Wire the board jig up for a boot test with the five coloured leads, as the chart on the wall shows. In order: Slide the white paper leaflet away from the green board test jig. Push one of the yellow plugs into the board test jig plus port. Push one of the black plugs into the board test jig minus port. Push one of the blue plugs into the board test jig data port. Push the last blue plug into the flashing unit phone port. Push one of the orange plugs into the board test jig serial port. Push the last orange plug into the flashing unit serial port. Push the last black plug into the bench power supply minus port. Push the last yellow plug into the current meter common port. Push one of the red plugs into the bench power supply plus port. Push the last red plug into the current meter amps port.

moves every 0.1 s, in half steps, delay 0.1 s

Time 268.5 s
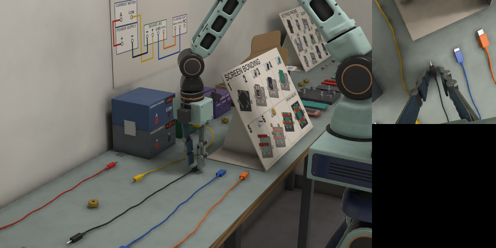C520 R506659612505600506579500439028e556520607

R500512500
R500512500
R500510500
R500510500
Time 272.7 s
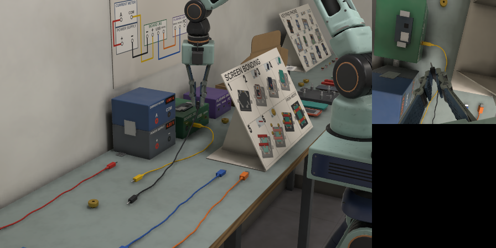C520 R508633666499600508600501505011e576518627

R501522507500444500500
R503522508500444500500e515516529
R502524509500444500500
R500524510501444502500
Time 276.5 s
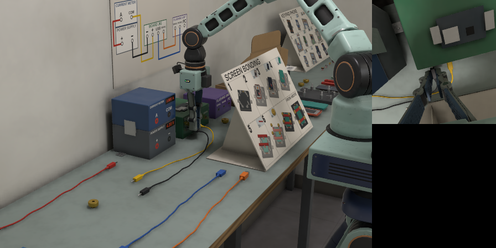C520 R506655675500600500549500587011e575537646

R495502504
R491502505
R487500506
R500500500500500500500
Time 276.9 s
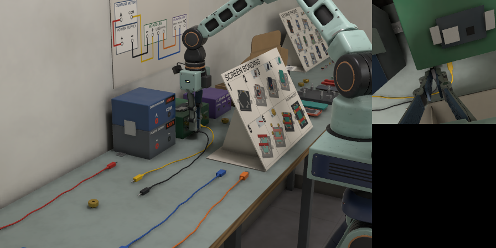C520 R506656675501600500549500587011e574539647

R504496499500500500500
hold
hold
hold
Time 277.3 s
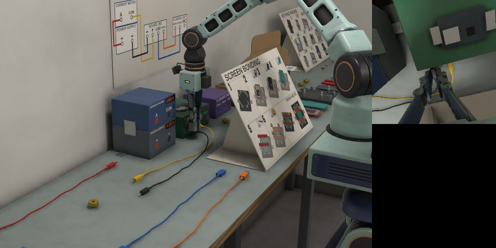C520 R506656675500600500549500587011e574538647

hold
R500498500
R502498499501500502500
R505498496
R505494496
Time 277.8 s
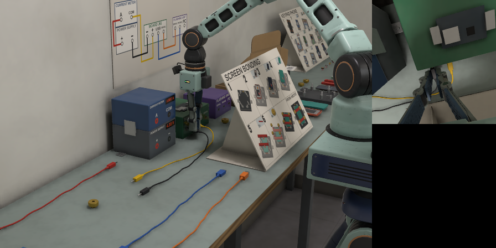C520 R507655675500600500549500587011e575537646

R502494499
R497496502
R492498503
R490500503
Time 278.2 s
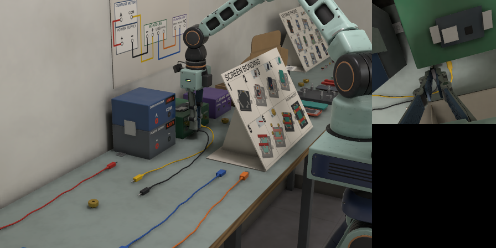C520 R506654675500600500549500587011e575537646

R487500506
R483500508
R500502500501500502500
R500502500
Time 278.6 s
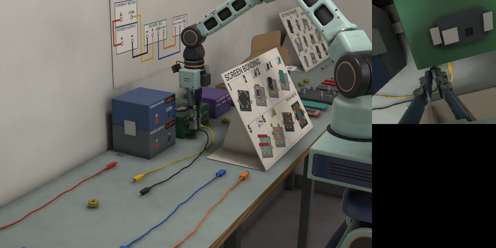C520 R506654675501600500549500587011e574538646

hold
hold
hold
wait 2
R502500499500500503500
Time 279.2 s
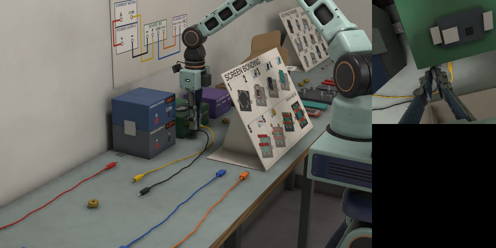C520 R506654675501600500549500587011e574537646

R502500496
R499502496500500500500
R494504499
R492504503
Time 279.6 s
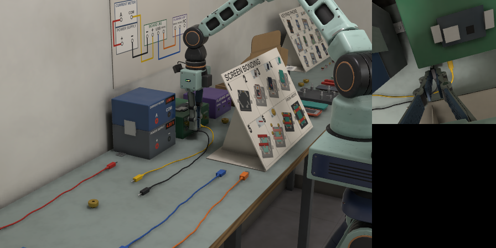C520 R506655674500600500549500587011e574537646

R491500505
R488500507
R498502501500500500500
R498502501501500502500
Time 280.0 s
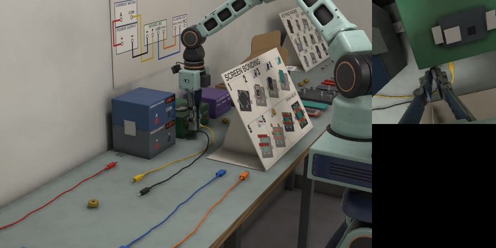C520 R506655674501600499549500587011e574538646

hold
hold
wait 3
R501498502501500502500
R504498502
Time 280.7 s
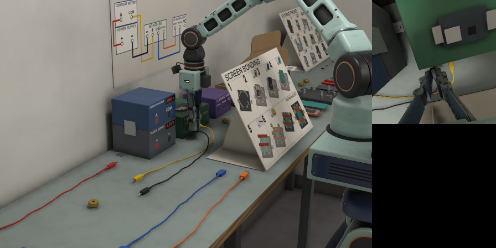C520 R506655674501600500549500587011e574537646

R505500503
R502500506
R498500507
R495500507
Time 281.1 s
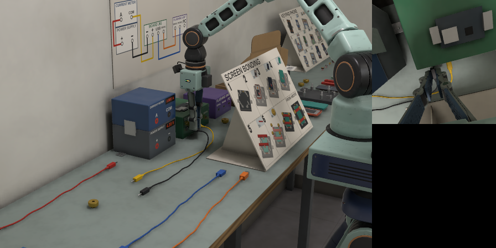C520 R507655675500600500549500587011e574538646

R489500506
R486500508
R498502501500500500500
R498502501502500503500
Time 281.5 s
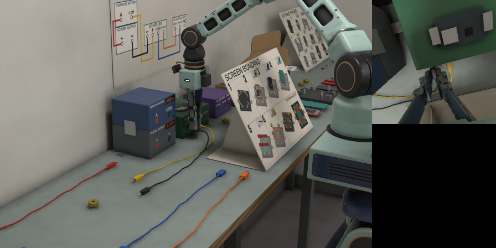C520 R507655676502600499549500587011e574538646

hold
R498498501
hold
hold
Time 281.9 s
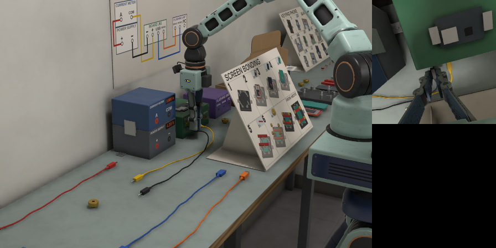C520 R507655676501600500549500587011e574537646

hold
R500500500
R502500499
R503502498
R502504496
R499504498
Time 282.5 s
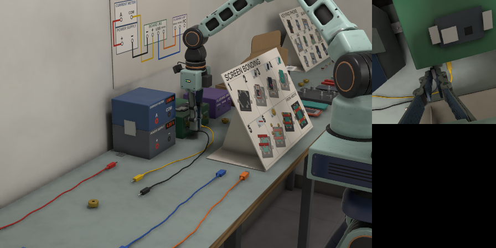C520 R507655675500600500549500587011e575537646

R493504501
R491502502
R491502505
R489500506
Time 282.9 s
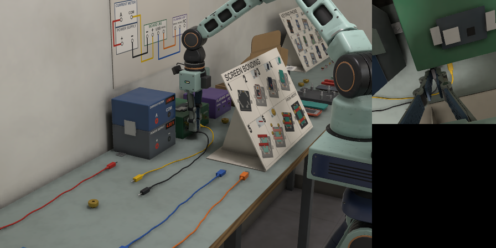C520 R506656675501600500549500587011e573538646

R488498507
R486498508
R482500509501500504500
R502500499500500500500
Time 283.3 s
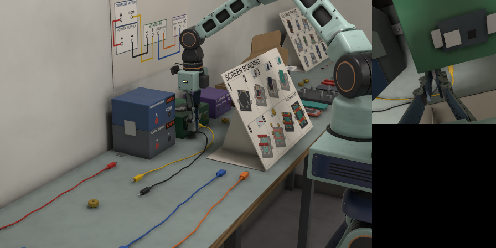C520 R505656676502600499549500587011e572540647

R503500498501500502500
R503500498501500502500
hold
R502500499
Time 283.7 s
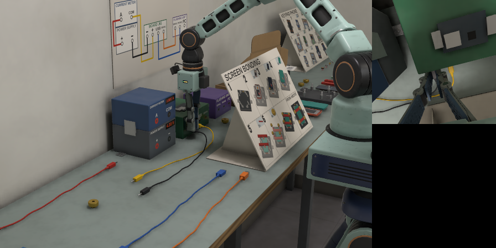C520 R505656676501600500549500587011e573539646

hold
R502500499501500502500
R500500500
R497500502
R492498503
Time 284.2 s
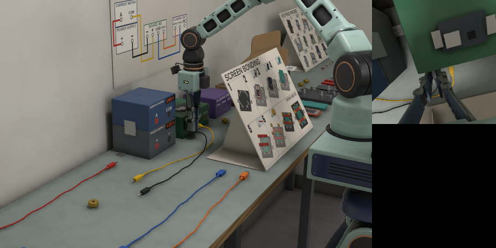C520 R505656676500600500549500587011e573539646

R489500506
R486500508
R482500509
R479500512
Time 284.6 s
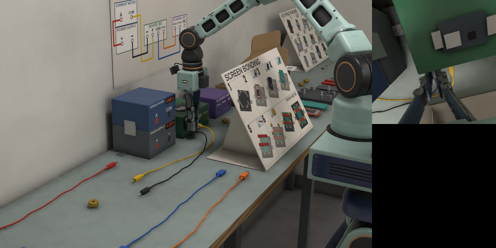C520 R505656676502600499549500587011e572540647

R476500514
R472500517
R468500518
R466502519
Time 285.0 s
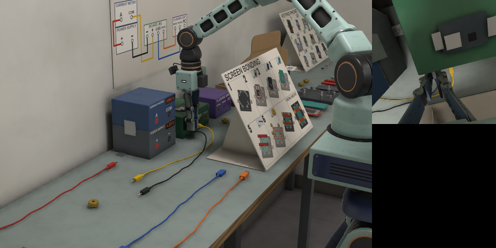C520 R504655676504600498549500587011e570542647

R465502520505500509500
R498504501500500500500
hold
hold
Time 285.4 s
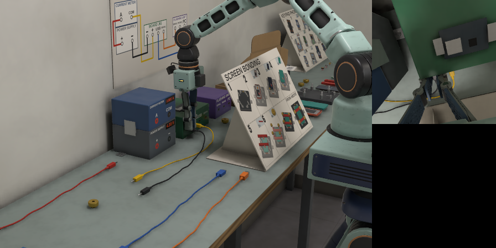C520 R503655677503600498549500587011e570541647

hold
hold
hold
R508504497
R509504495
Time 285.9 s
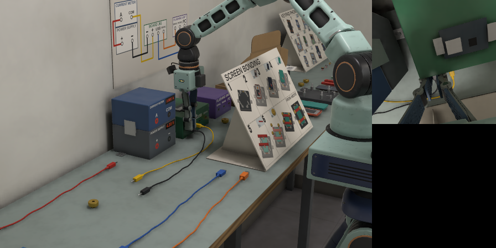C520 R503655677503600499549500587011e570541647

R511504494
hold
hold
R511504494
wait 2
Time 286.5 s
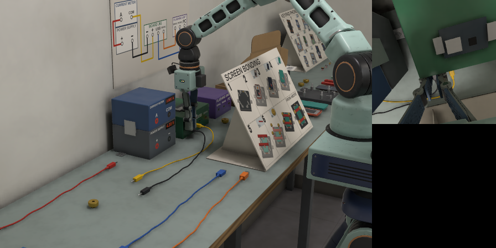C520 R503656677502600499549500587011e571541646

hold
R506504498
R503504500498500497510
R502504499498500497509
R500502500
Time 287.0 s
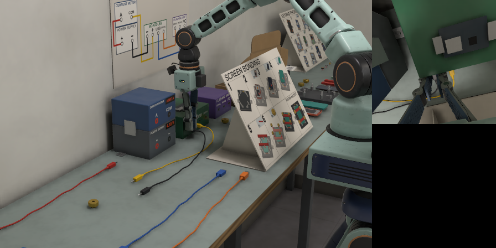C520 R503656677504600498549500587020e570542647

hold
R500500500501500502500
R506504498507500512500
R512504496513500523500
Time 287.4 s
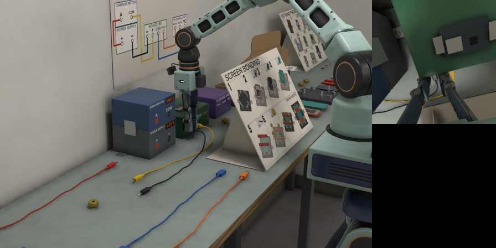C520 R503656677500600500549500587020e572540646

R512500496509500518500
hold
hold
hold
